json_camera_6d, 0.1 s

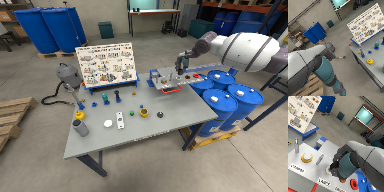R 267 -186 782, -1 72 69, -27 -67 70, 24, tips 22 36 153, 34 80 154, 9 80 154. L -649 -31 341, 0 72 70, 25 68 -69, 119, tips 21 14 152, 30 -130 154, 6 -130 154. Base. Head -14 44. Camera 647, 0 -72 -69
{"right": {"position": [0.267, -0.186, 0.782], "rotation": [-0.963, 0.182, -0.199, -0.270, -0.666, 0.695], "gripper": 0.024, "thumb": [0.022, 0.036, 0.153], "index": [0.034, 0.080, 0.154], "middle": [0.009, 0.080, 0.154]}, "left": {"position": [-0.649, -0.031, 0.341], "rotation": [0.968, -0.175, 0.178, 0.249, 0.676, -0.693], "gripper": 0.119, "thumb": [0.021, 0.014, 0.152], "index": [0.030, -0.130, 0.154], "middle": [0.006, -0.130, 0.154]}, "base": [0.000, 0.000, 0.000], "head": [-0.246, 0.766]}

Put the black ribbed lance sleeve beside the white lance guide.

{"right": {"position": [0.267, -0.184, 0.784], "rotation": [-0.963, 0.182, -0.198, -0.269, -0.669, 0.693], "gripper": 0.009, "thumb": [0.023, 0.046, 0.151], "index": [0.033, 0.074, 0.153], "middle": [0.009, 0.075, 0.153]}, "left": {"position": [-0.649, -0.031, 0.340], "rotation": [0.968, -0.175, 0.178, 0.249, 0.676, -0.693], "gripper": 0.119, "thumb": [0.021, 0.013, 0.152], "index": [0.030, -0.130, 0.154], "middle": [0.006, -0.130, 0.154]}, "base": [0.000, 0.000, 0.000], "head": [-0.246, 0.766]}
